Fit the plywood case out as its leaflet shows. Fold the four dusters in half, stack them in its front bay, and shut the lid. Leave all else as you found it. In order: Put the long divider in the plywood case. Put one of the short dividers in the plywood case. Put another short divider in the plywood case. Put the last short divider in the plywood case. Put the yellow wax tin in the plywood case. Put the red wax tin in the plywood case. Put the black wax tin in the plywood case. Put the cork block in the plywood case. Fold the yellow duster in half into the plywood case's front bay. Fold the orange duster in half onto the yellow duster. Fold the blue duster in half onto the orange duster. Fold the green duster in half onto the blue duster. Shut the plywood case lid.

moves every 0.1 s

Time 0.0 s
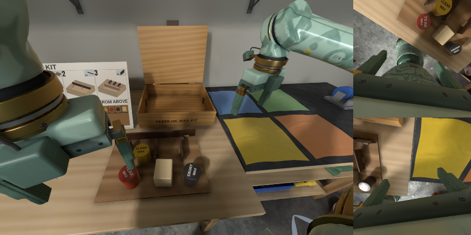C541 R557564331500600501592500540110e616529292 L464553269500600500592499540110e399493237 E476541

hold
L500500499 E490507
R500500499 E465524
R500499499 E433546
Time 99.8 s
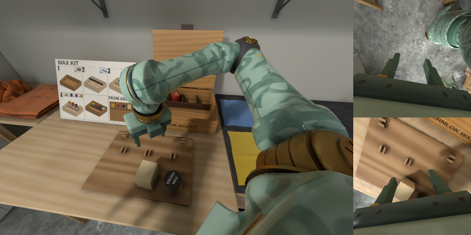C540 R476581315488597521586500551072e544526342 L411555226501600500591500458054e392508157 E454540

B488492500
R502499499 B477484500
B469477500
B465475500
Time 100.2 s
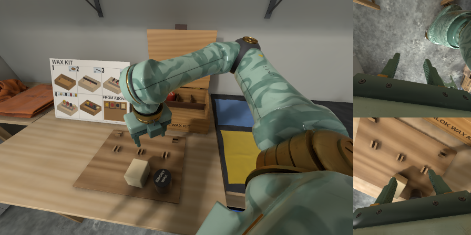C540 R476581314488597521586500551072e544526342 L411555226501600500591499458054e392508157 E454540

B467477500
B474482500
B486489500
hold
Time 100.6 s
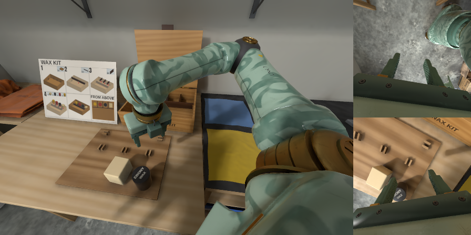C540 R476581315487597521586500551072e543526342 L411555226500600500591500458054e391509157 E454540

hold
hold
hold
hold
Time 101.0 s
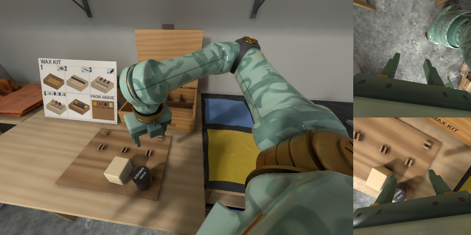C540 R476581314487597521586500551072e544526342 L411555226501600500591500458054e392508157 E454540

hold
hold
hold
hold
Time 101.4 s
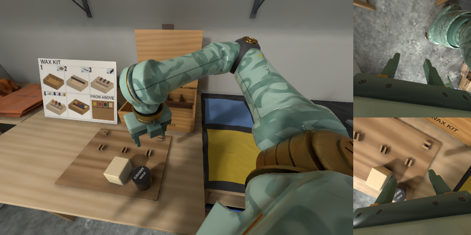C540 R476581314487597521586500551072e544526342 L411555226501600500591500458054e392508157 E454540

R500500496
R499502491
R498503484
R497504479
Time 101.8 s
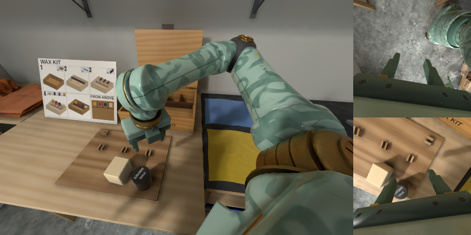C540 R475582309488597521586500551072e541525342 L411555226501600500591500458054e392508157 E454540

R497504475
R497505473
R496506474
R496508475
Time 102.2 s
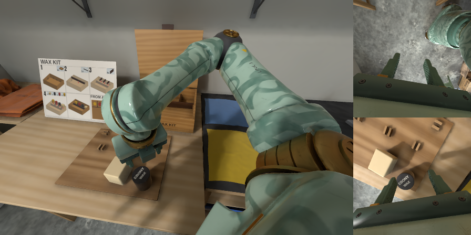C540 R473585298488597522586500551072e530522340 L411555226501600500591500458054e392508157 E454540

R496511477499500500500
R496513481
R496510487
R498507492
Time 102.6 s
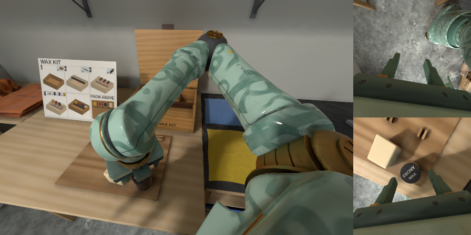C540 R471590291488597521586500550072e520522338 L411555226501600500591500458054e392508157 E454540

R499503496
hold
hold
R500502500
R500505501
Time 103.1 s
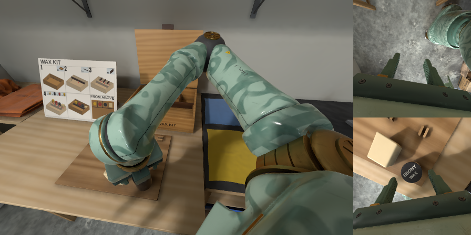C540 R471591290488597521586500551072e519523337 L411555226501600500591500458054e392508157 E454540

R499509502
R498513503
R499515503e498515502
R499514502e499515503
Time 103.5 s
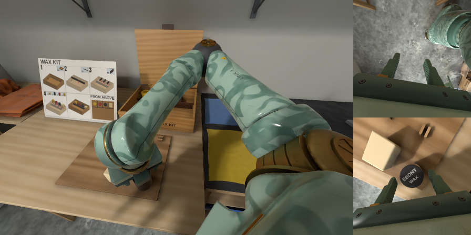C540 R470596292488597521586500551072e518528338 L411555226501600500591500458054e392508157 E454540

R499510502e499513502
R499506501e500507502
R500503500
hold
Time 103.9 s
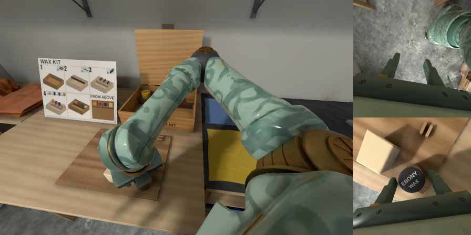C540 R470600292488597521586500551072e518531339 L411555226501600500591500458054e392508157 E454540

hold
R500500500500500500494
hold
R500499500500500500494
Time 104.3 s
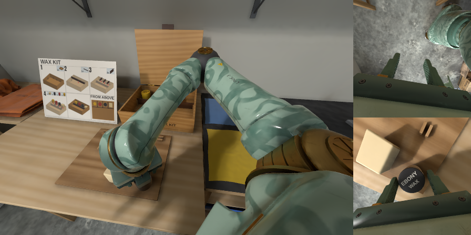C540 R470600292488597521586500551066e518531339 L411555226501600500591500458054e392508157 E454540

hold
R501499500500500500494
hold
R500500500500500500494
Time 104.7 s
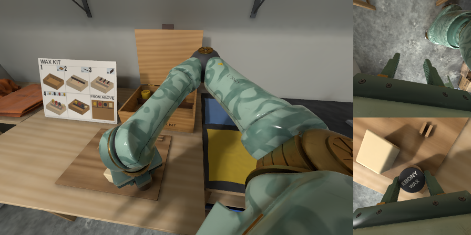C540 R470600292488597521586500551054e518531339 L411555226501600500591500458054e392508157 E454540

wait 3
R501500500500500500494
hold
hold
R500497499
R500494499
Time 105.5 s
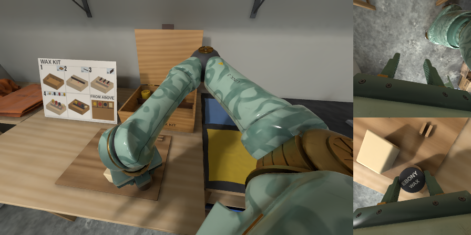C540 R470599292488597521586500551053e518531339 L411555226501600500591500458054e392508157 E454540

R500488500
R501483500
R501476501
R501472503
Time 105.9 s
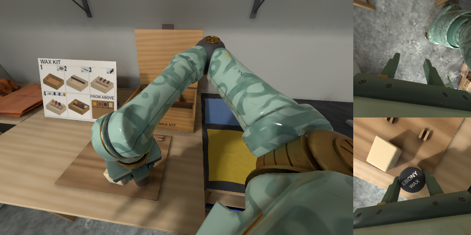C540 R470590293488597521586500551053e520525338 L411555226501600500591500458054e392508157 E454540

R502472510
R503474519
R505480527
R507486531501500500500
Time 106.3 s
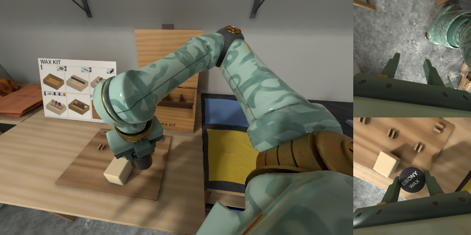C540 R472581302488597520586500551053e530520339 L411555226501600500591500458054e392508157 E454540

R507488533e532508507
R506488533
R506491534
R507493534
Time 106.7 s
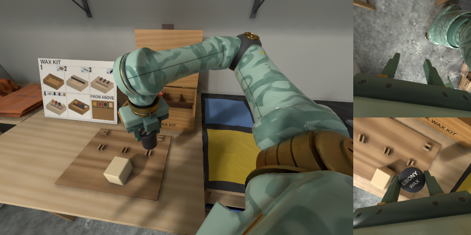C540 R475576317488597520586500551053e543523341 L411555226501600500591500458054e392508157 E454540

R507495534
R507497535
R507499535
R507499535
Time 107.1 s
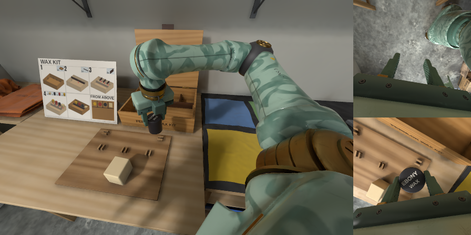C540 R478575333488597520586500551053e553528342 L411555226501600500591500458054e392508157 E454540

R507499534
R507499534
R507499535
R507499535
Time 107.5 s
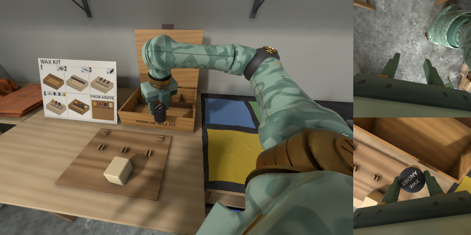C540 R481575348488597520586500551053e559532341 L411555226501600500591500458054e392508157 E454540

R507499535
R506499534
R506499534
R507499535
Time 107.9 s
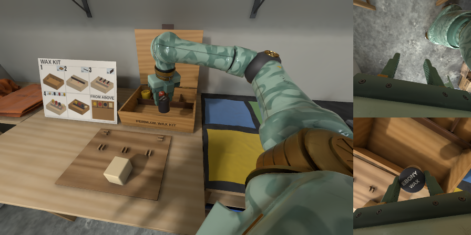C540 R484575364488597520586500551053e562534341 L411555226501600500591500458054e392508157 E454540

R507499535
R507498535
R507499535
R507499535
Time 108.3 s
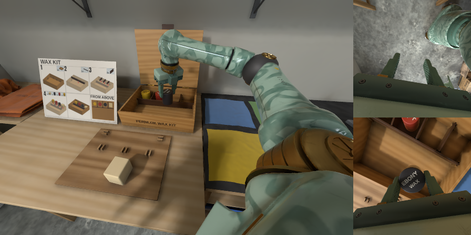C540 R487575379488597520586500551053e561536342 L411555226501600500591500458054e392508157 E454540

R506499534
R506499534
R506500535
R506501535
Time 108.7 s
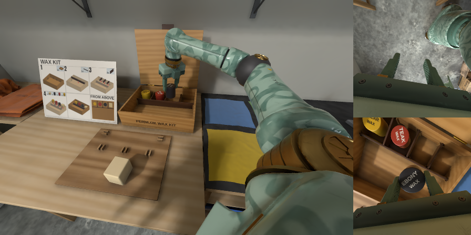C540 R490576395488597520586500551053e556537343 L411555226501600500591500458054e392508157 E454540

R506506533
R505511532
R504516530
R503520525
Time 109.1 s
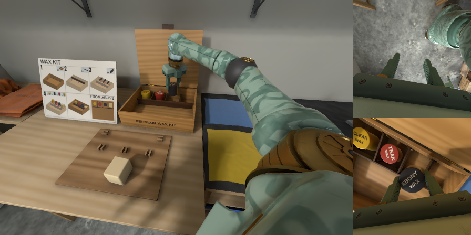C540 R493582409488597520586500551053e548539344 L411555226501600500591500458054e392508157 E454540

R502524516
R500526507
R500523502
R500518500
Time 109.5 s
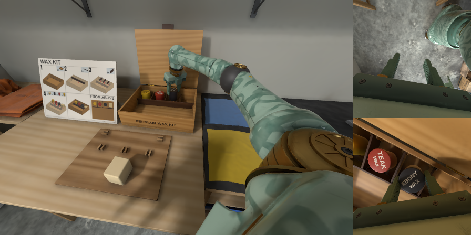C540 R493593412488597521586500551053e545544344 L411555226501600500591500458054e392508157 E454540

R500512499
R500507499
hold
hold
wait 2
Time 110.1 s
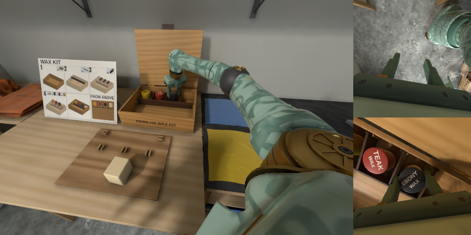C540 R493596412488597521586500551053e546545344 L411555226501600500591500458054e392508157 E454540

hold
R500500499
R500501499
R501502500
R501503500
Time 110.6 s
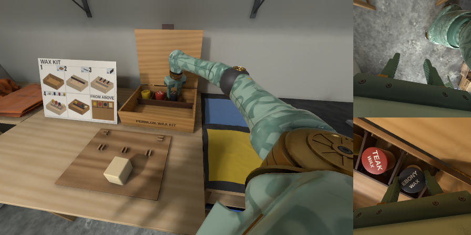C540 R493597412488597521586500551053e546546344 L411555226501600500591500458054e392508157 E454540

R500503499
R500503499
R500503499
R501503500
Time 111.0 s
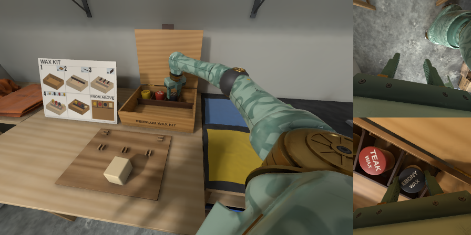C540 R493599412488597521586500551053e546547344 L411555226501600500591500458054e392508157 E454540

R500499499
hold
hold
R501499500
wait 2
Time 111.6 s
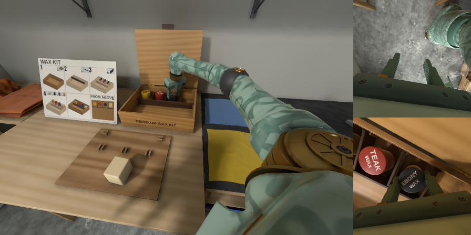C540 R493599412488597521586500551053e546547344 L411555226501600500591500458054e392508157 E454540

R500499500500500500510
R500499500500500500506
hold
hold
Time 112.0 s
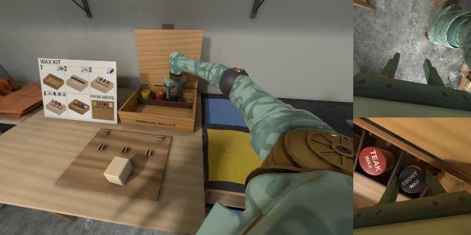C540 R493598412488597521586500551059e545547344 L411555226501600500591500458054e392508157 E454540

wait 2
R501497499
R501493499
R500486499
R500480498
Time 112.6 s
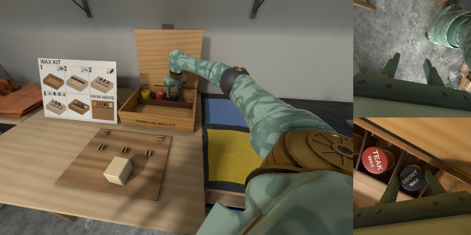C540 R493595412488597521586500551059e546545344 L411555226501600500591500458054e392508157 E454540

R499474494500501500500
R497471488
R493476477500503500500
R489483467499504499503
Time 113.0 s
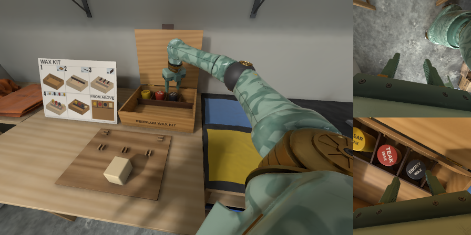C540 R491585406488597521587500548059e549541344 L411555226501600500591500458054e392508157 E454540

R487489462499504499500
R486493461499504499500
R487497464498507500500
R488499466497511500500
